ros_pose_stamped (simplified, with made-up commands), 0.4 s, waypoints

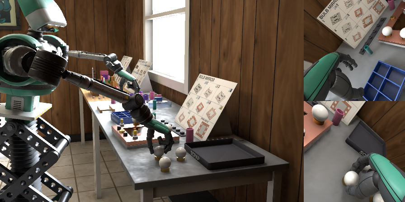R 575 -254 798, 0 0 -100, 97 25 0, 36, tips 15 19 125, 24 70 126, 6 70 126, -10 40 66, -21 39 59. L 440 358 913, 1 -1 -100, -99 17 -1, 55, tips 15 -12 124, 24 -82 126, 7 -82 125, -10 -40 66, -22 -39 60. Base. Camera 510 -1467 1222, 3 98 -19, 100 -3 -1
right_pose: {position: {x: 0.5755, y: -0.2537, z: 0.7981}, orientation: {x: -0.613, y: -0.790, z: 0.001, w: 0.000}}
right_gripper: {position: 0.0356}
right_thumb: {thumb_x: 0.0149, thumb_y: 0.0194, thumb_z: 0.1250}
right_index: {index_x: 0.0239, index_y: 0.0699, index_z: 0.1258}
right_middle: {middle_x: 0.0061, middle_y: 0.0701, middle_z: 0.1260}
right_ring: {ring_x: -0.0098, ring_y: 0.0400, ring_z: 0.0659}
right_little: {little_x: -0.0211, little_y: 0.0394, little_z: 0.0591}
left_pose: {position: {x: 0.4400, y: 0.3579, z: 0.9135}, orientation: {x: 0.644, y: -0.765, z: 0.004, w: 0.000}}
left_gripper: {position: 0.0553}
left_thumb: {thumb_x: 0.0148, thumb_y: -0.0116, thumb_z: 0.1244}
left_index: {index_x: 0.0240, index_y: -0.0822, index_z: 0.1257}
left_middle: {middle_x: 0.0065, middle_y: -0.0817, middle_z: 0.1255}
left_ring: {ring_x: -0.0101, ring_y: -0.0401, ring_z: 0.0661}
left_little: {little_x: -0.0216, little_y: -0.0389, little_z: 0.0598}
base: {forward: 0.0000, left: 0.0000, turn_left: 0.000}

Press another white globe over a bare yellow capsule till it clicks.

right_pose: {position: {x: 0.5757, y: -0.2536, z: 0.8019}, orientation: {x: -0.613, y: -0.790, z: 0.001, w: 0.000}}
right_gripper: {position: 0.0177}
right_thumb: {thumb_x: 0.0177, thumb_y: 0.0511, thumb_z: 0.1158}
right_index: {index_x: 0.0219, index_y: 0.0545, index_z: 0.1215}
right_middle: {middle_x: 0.0057, middle_y: 0.0553, middle_z: 0.1201}
right_ring: {ring_x: -0.0098, ring_y: 0.0400, ring_z: 0.0610}
right_little: {little_x: -0.0203, little_y: 0.0400, little_z: 0.0549}
left_pose: {position: {x: 0.4399, y: 0.3576, z: 0.9130}, orientation: {x: 0.641, y: -0.767, z: 0.004, w: -0.003}}
left_gripper: {position: 0.0560}
left_thumb: {thumb_x: 0.0148, thumb_y: -0.0120, thumb_z: 0.1244}
left_index: {index_x: 0.0239, index_y: -0.0824, index_z: 0.1257}
left_middle: {middle_x: 0.0065, middle_y: -0.0821, middle_z: 0.1255}
left_ring: {ring_x: -0.0102, ring_y: -0.0401, ring_z: 0.0659}
left_little: {little_x: -0.0216, little_y: -0.0399, little_z: 0.0582}
base: {forward: 0.0002, left: -0.0002, turn_left: 0.000}
